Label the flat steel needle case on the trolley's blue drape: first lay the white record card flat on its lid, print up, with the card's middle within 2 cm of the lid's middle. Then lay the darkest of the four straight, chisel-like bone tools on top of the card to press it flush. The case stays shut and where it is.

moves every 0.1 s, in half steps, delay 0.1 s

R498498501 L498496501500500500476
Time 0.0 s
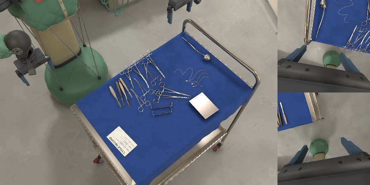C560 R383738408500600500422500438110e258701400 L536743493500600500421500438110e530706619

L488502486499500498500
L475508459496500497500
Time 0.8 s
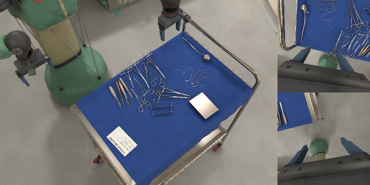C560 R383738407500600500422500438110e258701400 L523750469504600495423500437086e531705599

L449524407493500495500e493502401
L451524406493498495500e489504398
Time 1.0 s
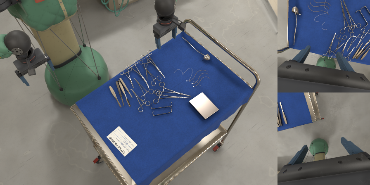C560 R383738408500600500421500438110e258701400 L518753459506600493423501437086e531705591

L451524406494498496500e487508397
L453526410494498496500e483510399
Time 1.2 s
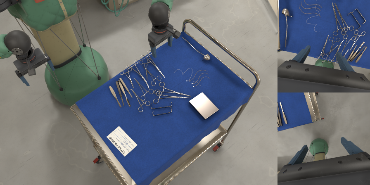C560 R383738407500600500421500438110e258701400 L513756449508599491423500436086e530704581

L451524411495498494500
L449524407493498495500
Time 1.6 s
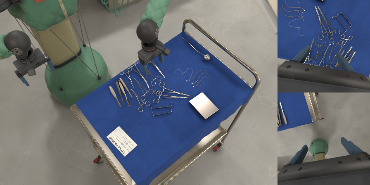C560 R383738407500600500421500438110e258701400 L502762429511599488424501435086e526705562

L454522411493498495500e463510400
L454522411494498496500e460512402
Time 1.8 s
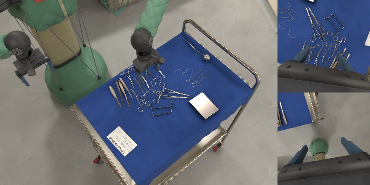C560 R383738407500600500421500438110e258701400 L498765419513598486424501435086e523706552

R500496504 L452524408494498496500
L453524410493498495500
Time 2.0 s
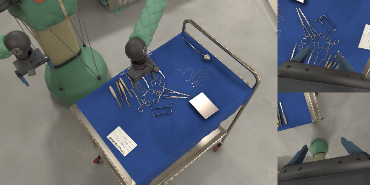C560 R383738407500600500421500438110e258701400 L493767410514598484425501434086e519707543

L452526408493498495500
L454522411493500495500e444520405
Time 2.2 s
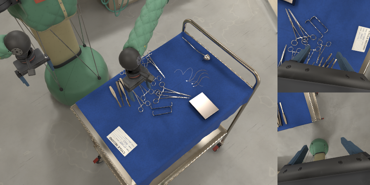C560 R383738407500600500422500438110e258701400 L487770400516597482425501434086e514708534

L453524410493500495500e437522402
L453522410493498495500e434528403
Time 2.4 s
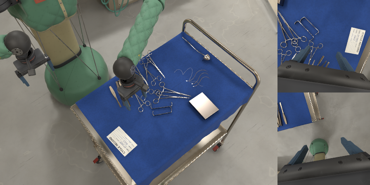C560 R383738407500600500422500438110e258701400 L483773390518596480425501434086e509710525

L453524410493498495500e429530406
L452524408493498495500e421532405
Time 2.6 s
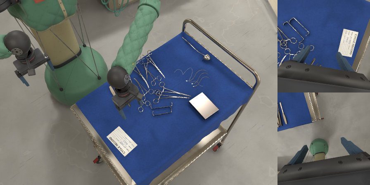C560 R383738407500600500421500438110e258701400 L477776380520596479426501433086e503711516

L454524411494498496500e418536407
L454520413494500496500e414532413
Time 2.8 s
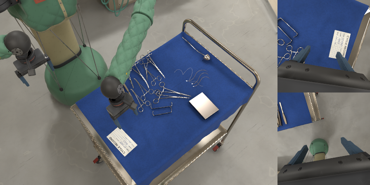C560 R383738407500600500421500438110e258701400 L472779370522595477426500432086e496713508

L461518426496500496500
L468514440
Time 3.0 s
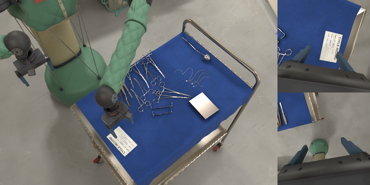C560 R383738407500600500421500438110e258701400 L468782361523594476426500432086e488715500

L481506467
L492500488
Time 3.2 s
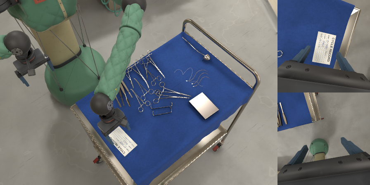C560 R383738407500600500421500438110e259701400 L465783355524594476427501432086e482717494

L501494502
hold
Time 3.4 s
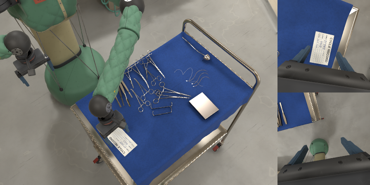C560 R383738407500600500421500438110e259701400 L464784354524594475427501432086e480718492

hold
hold
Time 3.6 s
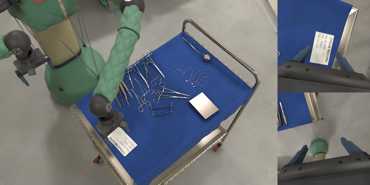C560 R383738408500600500421500438110e259701400 L464783355524594475427501432086e480718492

hold
L503494505
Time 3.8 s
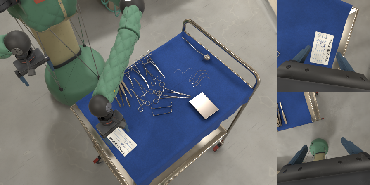C560 R383738407500600500421500438110e258701400 L464783354524594475427501432086e479718492

hold
hold
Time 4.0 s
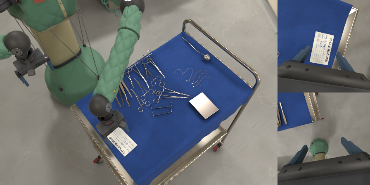C560 R383738407500600500421500438110e259701400 L464783355524594475427501432086e480718492

hold
hold
L506512499
